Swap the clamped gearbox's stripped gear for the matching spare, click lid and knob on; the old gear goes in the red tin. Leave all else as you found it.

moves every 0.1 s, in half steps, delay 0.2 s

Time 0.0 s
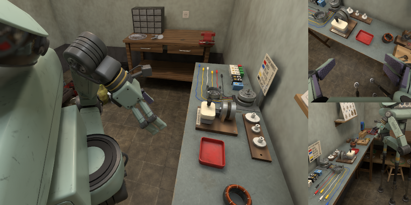C538 R495583339559581507518495402120e425605379

hold
B500501501
B499505502
B499510504
B498515506
B498520508
B497524509
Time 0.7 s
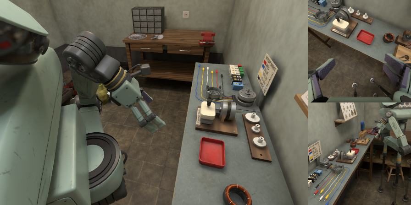C538 R493583342558581507519495402120e422605382

B496529511
B496532512
B496535513
B495537515
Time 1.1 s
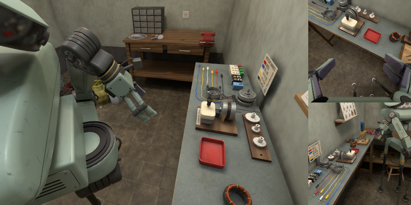C538 R485583355558581509522495403120e413605393

B494540516
B494541516
B495542516
B495544517
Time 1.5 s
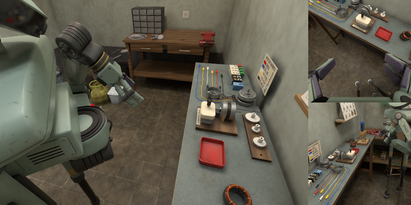C538 R474583373558581511527495404120e399605408

B494544517
B494543517
B494541516
B495539516
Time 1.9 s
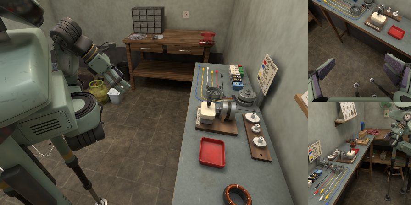C538 R460583393557581514531495405120e383605424

B495536515
B496534513
B496531512
B497527510
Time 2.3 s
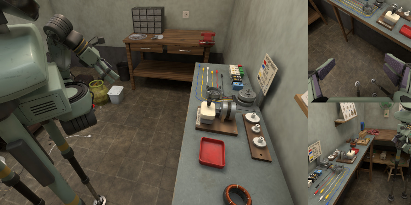C538 R446583409556581517536495407120e369605437

B497523509
B498518507
B498513505
B499508503
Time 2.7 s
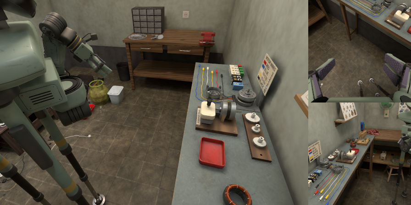C538 R437583420556581519538495408120e360605445

hold
hold
hold
R526500489501504498500e490482494
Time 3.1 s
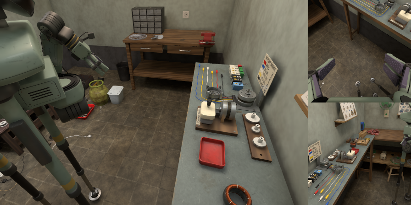C538 R434583423556581519539495408120e358605446

R555502478501510498500e478456486
R581504467502514496500e494440493
R598504463502518496500e530442521
R603502461502520494500e562446539
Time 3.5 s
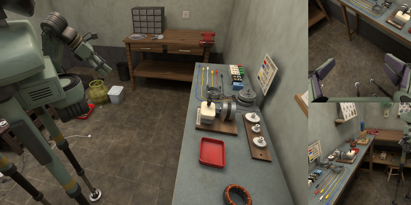C538 R442584420557580517535495406120e356598445

R604502459500518494500e575450542
R607502456500518494500e583450541
R605504457502520494500e586452534
R604502459503520493500e601466534
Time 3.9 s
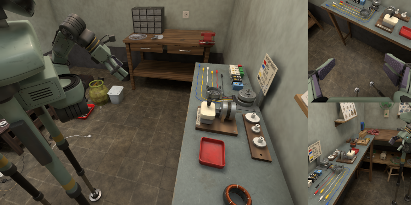C538 R464584411561579510522495403120e371585453

R607502458501518492500
R609502457501518492500
R607502456502520494500
R602502458502520494500e595472505
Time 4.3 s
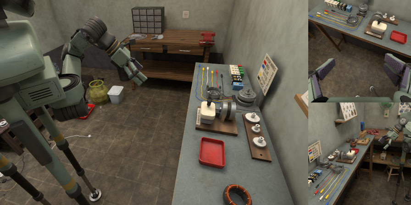C538 R487585402564577502509496400120e393577459

R604502459501518492500e591476499
R604502459501518492500e593484496
R604502459502518494500e594488492
R604502459502518494500e594490487
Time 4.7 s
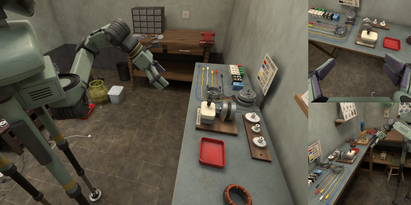C538 R509586393567574494495497400120e414571459

R604500459501520492500e589494483
R597500460500518494500
R586502465502514494500
R568502472502512494500
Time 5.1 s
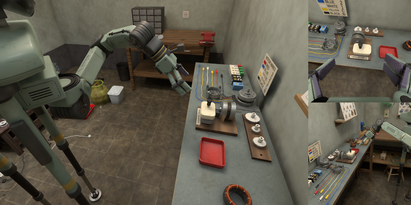C538 R531586384567572486481499402120e434570456

R547500481500508496500
R524500490499504497500
R508500497
hold
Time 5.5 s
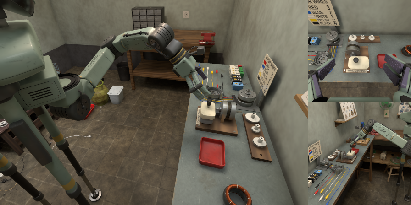C538 R544587379568571481474500404120e443571453

hold
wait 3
R507512505500500500460
R516524509500500500460e501510503
R519530512500498500460e501510503
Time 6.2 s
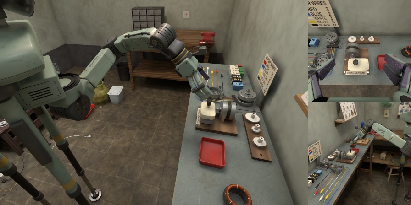C538 R545587379568571481473500404120e443572453

R515530511500498500460e501510503
R512532507500500500460
R508534506501500498460
R503536503500500500460
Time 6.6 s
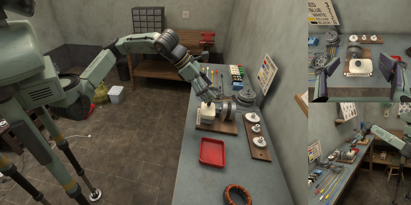C538 R548593381568571481474500403093e444574453

R502532501500500500460
R500524500500500500464
R500518500
hold
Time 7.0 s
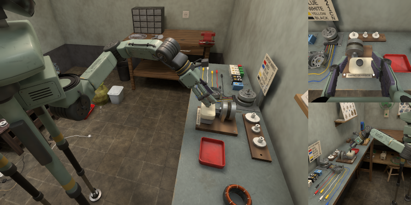C538 R549600382568571481474500403056e444578455

hold
R500500500
hold
hold
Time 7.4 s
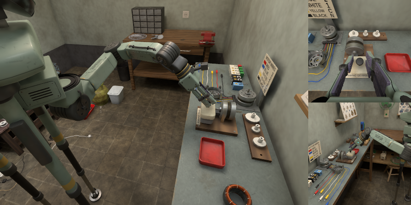C538 R549602382568571482474500403034e444579455

hold
R500500500500500500466
hold
hold
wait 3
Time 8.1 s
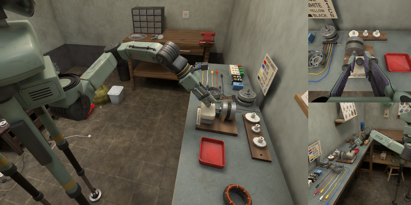C538 R549602382568571482474500403020e444579455

hold
hold
hold
hold
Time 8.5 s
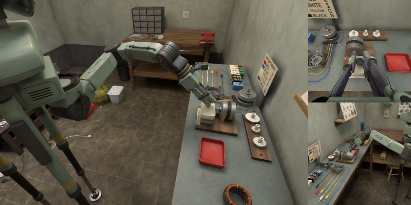C538 R549602382568571482474500403018e444579455

R500456500
R500420500e501458487
R498430499
R498476499
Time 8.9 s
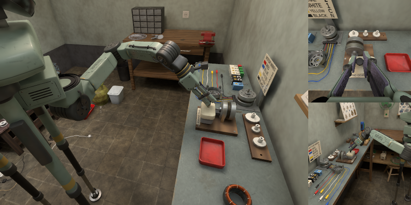C538 R549596382568571481474500404019e444574453

hold
hold
hold
hold
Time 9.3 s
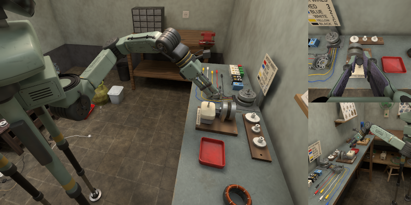C538 R549591382568571481474500403018e444573453

hold
hold
hold
R499500502
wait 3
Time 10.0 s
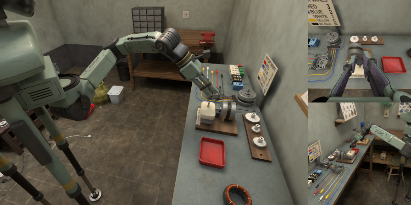C538 R549591382568571482474500403018e444573453

R497516518
R490532539
R485548561
R482560575e442548530
R480566578
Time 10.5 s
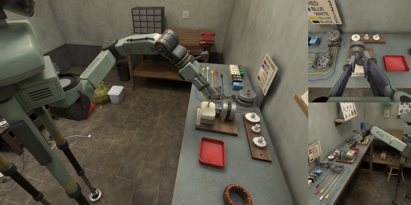C538 R548595387568570481474500403018e439579457

R479564576
R484570565
R486574553
R491566531e471540507
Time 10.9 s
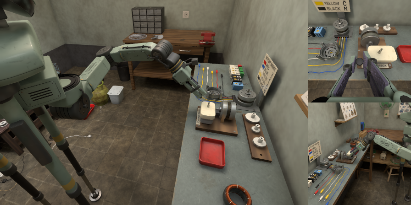C538 R543609404569570481474500404018e426591462

R496552514e483524504
R498538506
R499526502
R500510500
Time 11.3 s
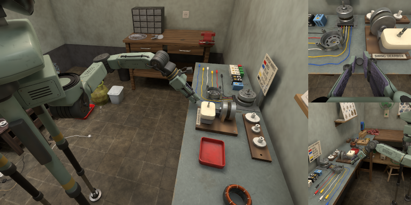C538 R542622410568571481474500404018e422598463

hold
hold
hold
R500500500500500500512
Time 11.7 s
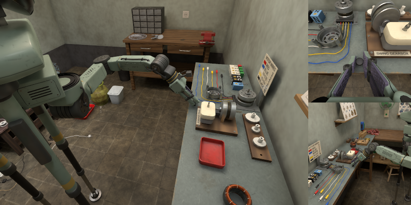C538 R542624410568571482474500403018e422599463

hold
hold
hold
hold
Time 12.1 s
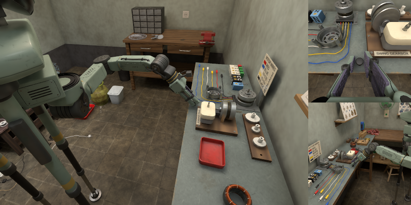C538 R542624410568571482474500403031e422599463

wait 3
R500476500500500500540
R502448496500500500540
R504428480499500502540
R509422458501500503540e539440490
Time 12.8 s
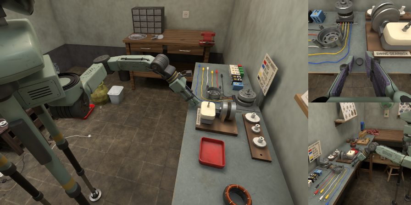C538 R542621410568571482474500403032e423597463

R515432433501500503540e555434484
R520450417501500503540e564438477
R521458409500500504540
R520468411502500505540
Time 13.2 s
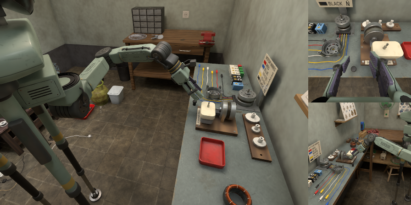C538 R544606399567572482474500403063e434584459

R517496423501500503535
R514530447
R507544473500500500500
R501542492e504512502
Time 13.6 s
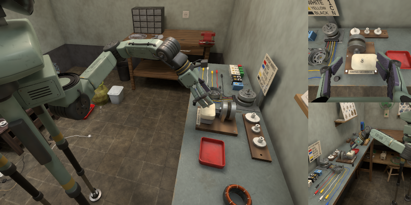C538 R548603381565574483474500403099e446578454

R498532499
R499522502
R500512500
hold
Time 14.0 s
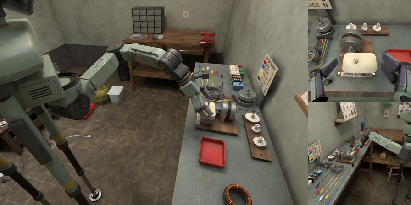C538 R549611379565574483474500403111e447580454

hold
hold
R499500502500500500460
R499500502500500500460
R500500500500500500460
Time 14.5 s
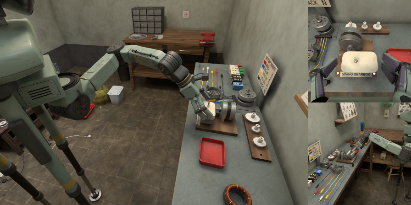C538 R549612379565574483474500403111e447580454

R501500498500500500460
R500500500500500500460
R500500500500500500490
R500500500500500500490
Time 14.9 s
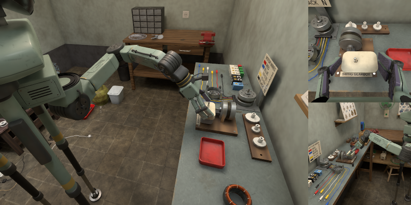C538 R549612379565574483474500403094e447580454

R500500500500500500490
hold
hold
hold
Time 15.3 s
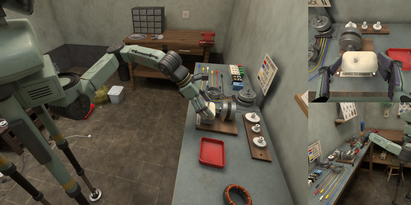C538 R549612379565574483474500403093e447580454

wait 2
R502488501
R502474501
R500458500
R499456497
R504444491e508466486
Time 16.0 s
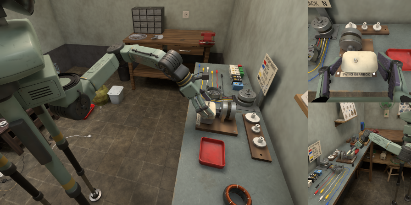C538 R549608379565574483474500403093e447578454

R510434476e521456476
R517464444e543464466
R526506413e564476455
R532530398e574486448
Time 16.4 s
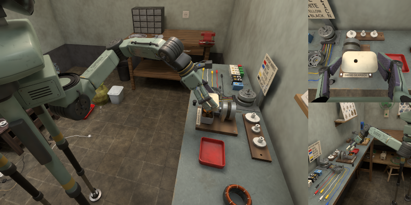C538 R550596375565574483474500403093e452571449

R532534398e576490443
R530534398e574494438
R530534398e572496432
R530536402
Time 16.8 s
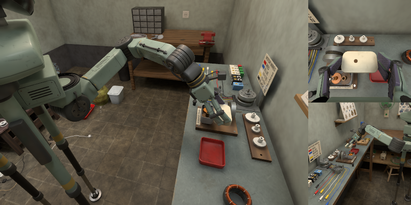C538 R556602354565575483474500403093e468568436

R529540404
R526558418
R518572441
R511574463e527530477
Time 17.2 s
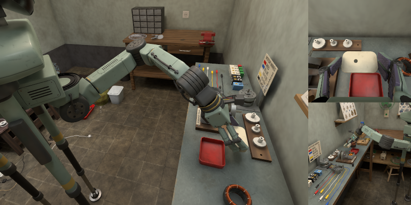C538 R563610333565575483474500403093e482570422

R504564484e515526491
R499544497e506522500
R497528501e500512504
R499514502
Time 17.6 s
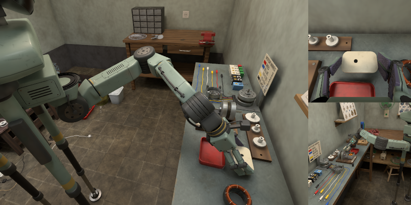C538 R565624326565574483474500403093e486576418

hold
hold
R500500500500500500514
hold
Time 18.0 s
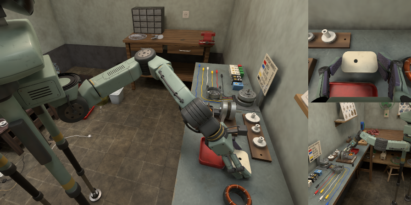C538 R564627326565574483474500403093e486577419

hold
hold
hold
hold
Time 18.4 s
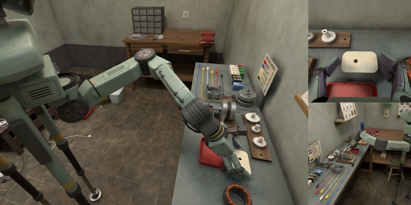C538 R564627326565574483474500403107e486577419

R500472500
R500444504
R494424524
R486422548
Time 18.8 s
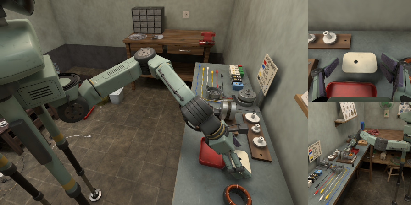C538 R564621327565574483474500403107e485574419

R480432574499500497500e448472556
R476446588e437480567
R475454591499500497500e432490569
R474454593500500496500e429496566
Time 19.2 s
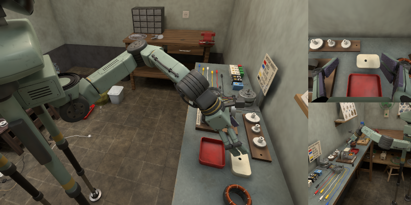C538 R560606341566573482474500403107e475569430

R474454593e429500561
R473454595499500497500e428506559
R473456595499500497500e427510554
R475458596499500497500e429510546
